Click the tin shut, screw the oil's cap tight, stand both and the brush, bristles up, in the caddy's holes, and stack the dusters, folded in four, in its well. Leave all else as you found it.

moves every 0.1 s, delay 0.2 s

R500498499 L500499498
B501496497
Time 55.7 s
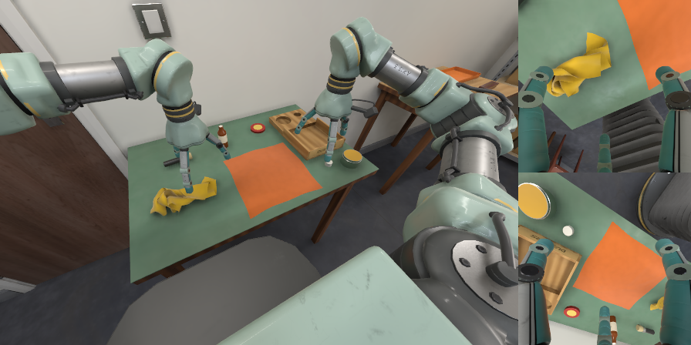C548 R548584363500600500410500456142t500418647i571541647m429541647e604549328 L458587340500600500590500544142t500582647i571459647m429459647e410523288 E473547

B503487488
B506474476
B508462465
R505502502 B510452457
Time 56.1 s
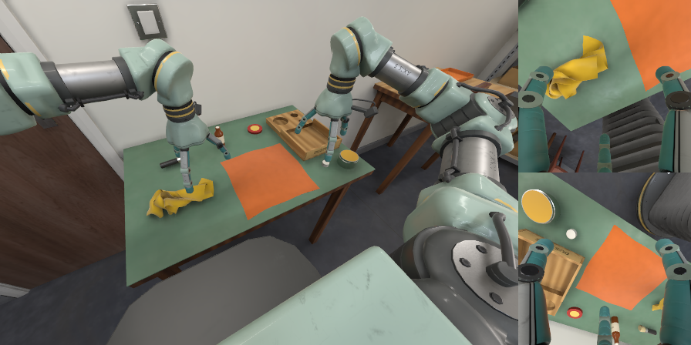C548 R549583363500600500410500456142t500418647i571541647m429541647e604549329 L459587340501600500590499544142t500582647i571459647m429459647e410523288 E473547

L504499501 B511446451
L501498499 B512443449
B512445450
B510450454
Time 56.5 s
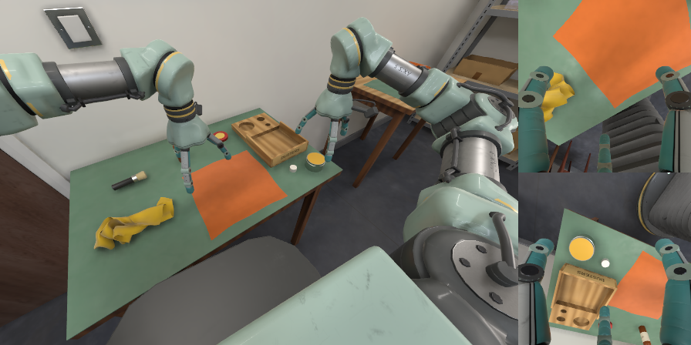C548 R548584363500600500410500456142t500418647i571541647m429541647e600549327 L458588340500600500590500544142t500582647i571459647m429459647e407523284 E473547

B508458461
B507468471
B505481482
B503491491
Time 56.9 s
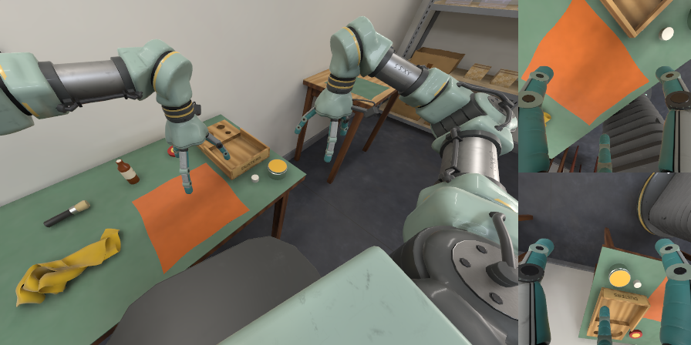C548 R547584362499600500410499456142t500418647i571541647m429541647e600548327 L458587339500600500590501544142t500582647i571459647m429459647e406523285 E473547

B506490489
R498498498 B512479477
B519466463
B524455452
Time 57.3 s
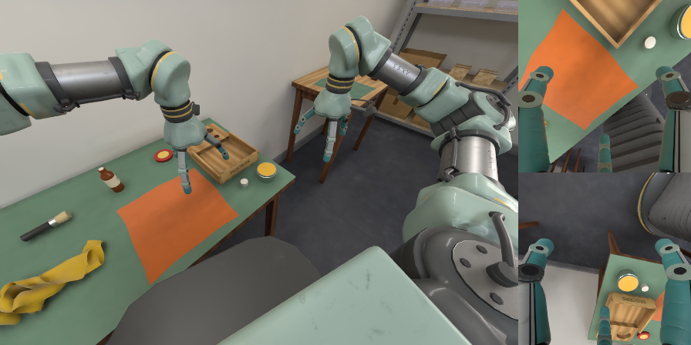C547 R548582363500600501410501456142t500418647i571541647m429541647e604549330 L458587340501600501590499545142t500582647i571459647m429459647e409523288 E473547

B528448445
B529446443
B527449445
B524455452
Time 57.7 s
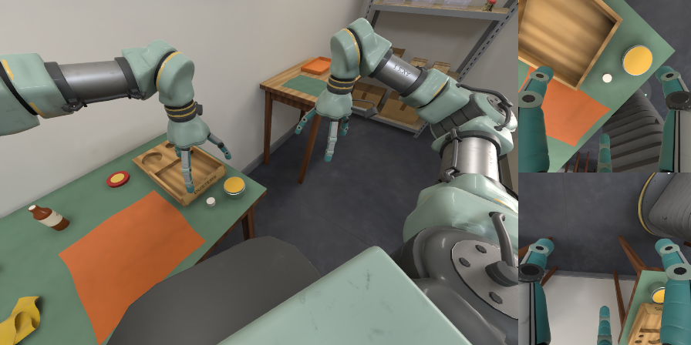C548 R548584363500600499410500456142t500418647i571541647m429541647e600549327 L458588340500600499590500544142t500582647i571459647m429459647e408523283 E473547

B519465461
B513477474
hold
hold
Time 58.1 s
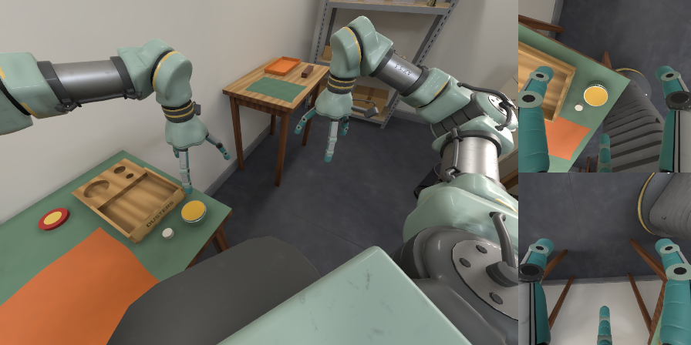C548 R547584362499600500410499456142t500418647i571541647m429541647e601548326 L458587339500600500590501544142t500582647i571459647m429459647e407523284 E473547

hold
hold
hold
hold
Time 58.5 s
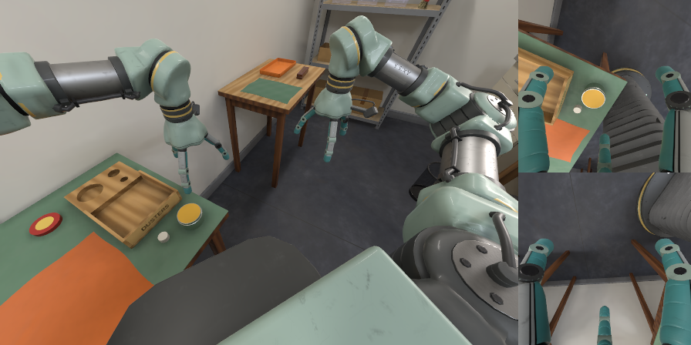C548 R548583362500600500410500456142t500418647i571541647m429541647e605549329 L458587340500600500590500545142t500582647i571459647m429459647e410523288 E473547

hold
hold
hold
hold
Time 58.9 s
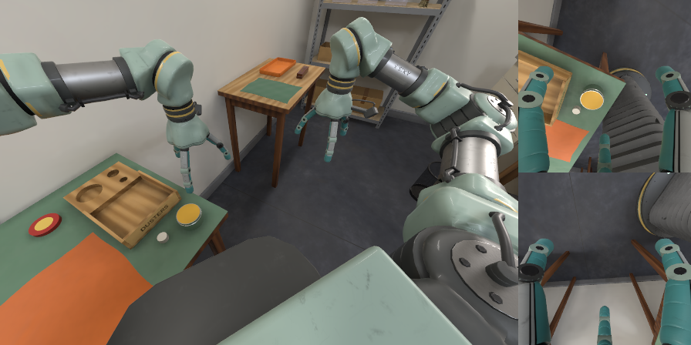C548 R548584363500600500410500456142t500418647i571541647m429541647e604549328 L458588340500600500590500544142t500582647i571459647m429459647e410523288 E473547

hold
hold
E502500
E516500
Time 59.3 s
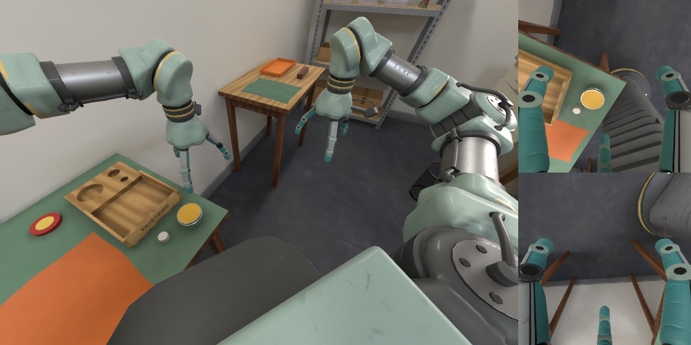C548 R548584363500600500410500456142t500418647i571541647m429541647e604549328 L458587340500600500590500544142t500582647i571459647m429459647e410523288 E473547

R499498498 E543500
E577500
E609499
E633499
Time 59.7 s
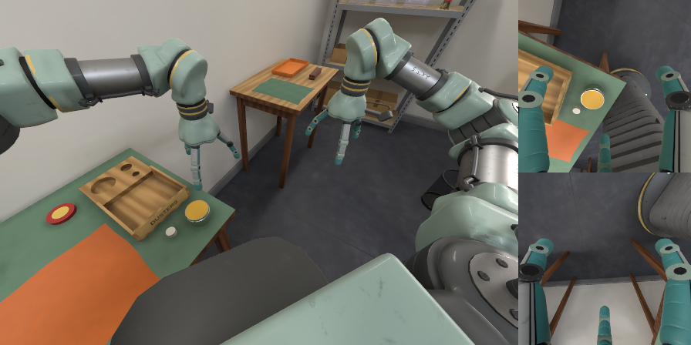C548 R560584358500600500407500464142t500418647i571541647m429541647e613549318 L468587343500600500593500536142t500582647i571459647m429459647e416523296 E479547

E646499
E646499
E632499
E606499
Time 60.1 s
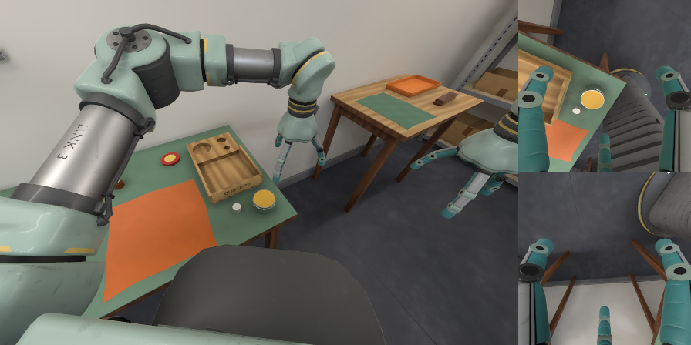C548 R617584307500600500402500518142t500418647i571541647m429541647e641549246 L532588343500600500598500482142t500582647i571459647m429459647e462523330 E510547

E571500
hold
hold
hold
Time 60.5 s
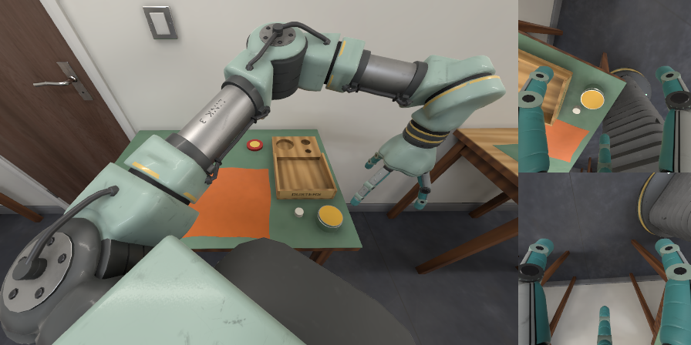C547 R639584250500600500419500558142t500418647i571541647m429541647e634549184 L576588318500600500581500442142t500582647i571459647m429459647e508523336 E535547

hold
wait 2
L497499501t500499500i499501500m501501500
L491499509t500491500i492505500m508505500
L483500520t500488500i490506500m510506500
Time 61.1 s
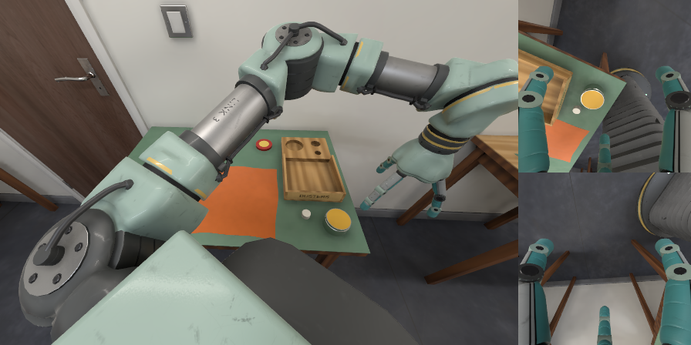C547 R639584245500600500421500561142t500418647i571541647m429541647e633549180 L579588316500600500579500439142t500582647i571459647m429459647e511523336 E537547

L472500534500501500500t500489500i490505500m510505500
L463501546500502500500t500492500i491505500m509505500
L456502554t500494500i490505500m510505500
L453503558500502500500t500495500i490506500m510506500
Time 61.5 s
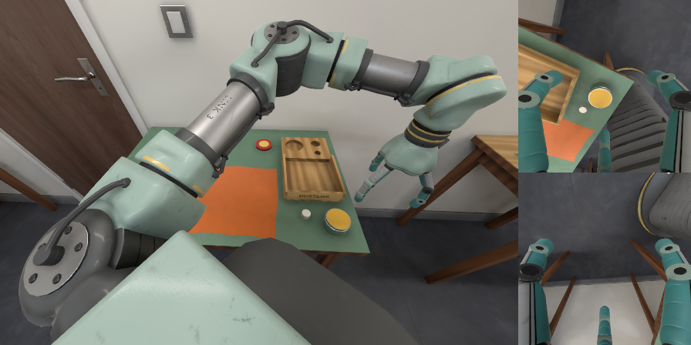C547 R639584245500600500421500561142t500418647i571541647m429541647e633549180 L574588322500600500579500439123t500570647i560465647m440465647e507523339 E537547

L452503559500502500500t500495500i491506500m509506500
L452504560500502500500t500493500i496502500m504502500
L452506560500502500500t500492500i496502500m504502500
L452507560500502500500t500492500
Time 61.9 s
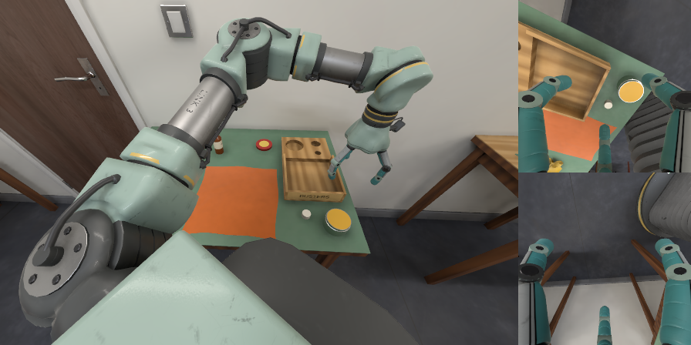C547 R639584245500600500421500561142t500418647i571541647m429541647e633549179 L560589340500600500578500437101t500563647i549472647m451472647e492523347 E537547

L452508560t500498500i492505499m508505499
L452509560500502500500i499501500m501501500
L452511559t500498500
L452512559501502500500
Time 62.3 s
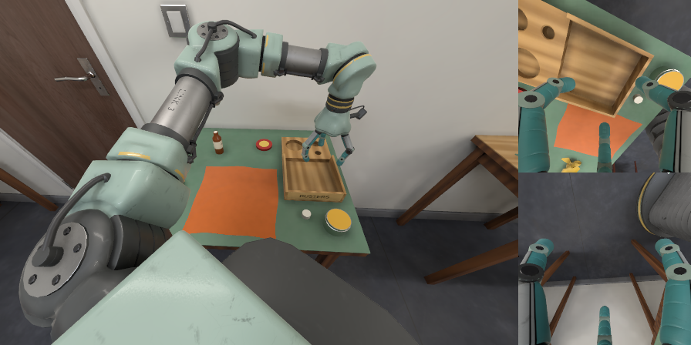C547 R639584245500600500421500561142t500418647i571541647m429541647e633549179 L546592359500600500577499436089t500555647i544475646m456474646e477525353 E537547

L452514559501502500500
L452515559
L452517559500502500500
L452518559500502500500
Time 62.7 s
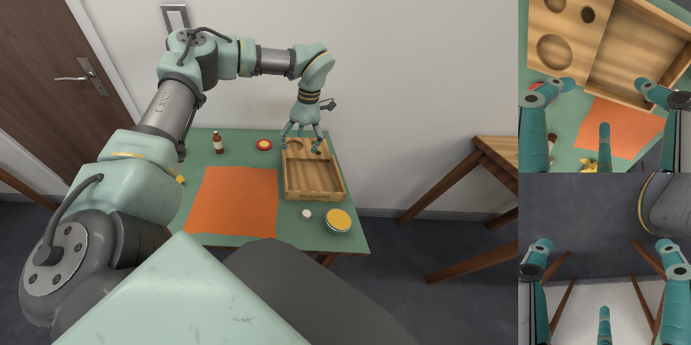C547 R639584245500600500421500561142t500418647i571541647m429541647e633549179 L532596377500600500575500434090t500553647i546474647m454474647e466528355 E537547

L453518558
L453519557501502500500
L457523553
L461527547501502500500
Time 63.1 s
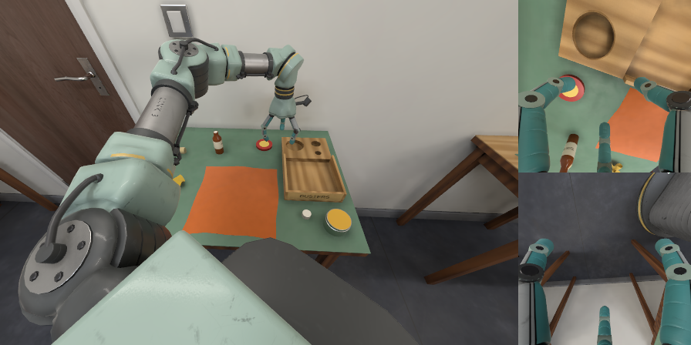C547 R639584245500600500421500561142t500418647i571541647m429541647e633549179 L518602396500600499574499433090t500553647i546474647m454474647e460533356 E537547

L472530534
L482528521
L491519509
L496510503
